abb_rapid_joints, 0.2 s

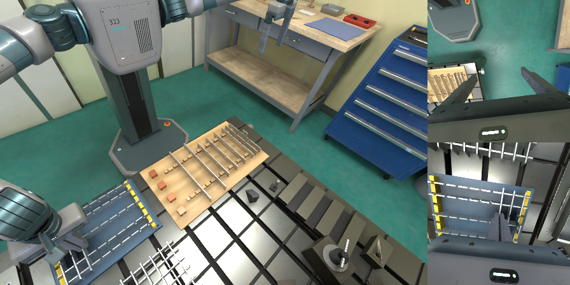R joints 79 64 -86 90 -95 84 28, 600 -495 44, 0 0 -100, -3 -100 0, 3. L joints 119 72 -96 111 -74 107 -139, 480 448 301, 0 0 -100, 0 100 0, 128. Torso joints 585. Base. Camera 907 -340 662, -42 48 -77, 69 72 8
T_ROB_R: MoveAbsJ [79.3,64.3,-86.4,90.0,-94.6,84.0,27.7], vmax, fine, tool0;
T_ROB_R: g_MoveTo 2.6;
T_ROB_L: MoveAbsJ [118.5,71.8,-95.6,111.2,-73.6,106.6,-138.6], vmax, fine, tool0;
T_ROB_L: g_MoveTo 128.0;
Set_torso [585.0];
Set_base [0.0,0.0,0.0];

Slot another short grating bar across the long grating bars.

T_ROB_R: MoveAbsJ [78.9,64.1,-87.0,89.7,-94.9,83.1,27.7], vmax, fine, tool0;
T_ROB_R: g_MoveTo 17.6;
T_ROB_L: MoveAbsJ [118.5,71.8,-95.6,111.3,-73.6,106.6,-138.6], vmax, fine, tool0;
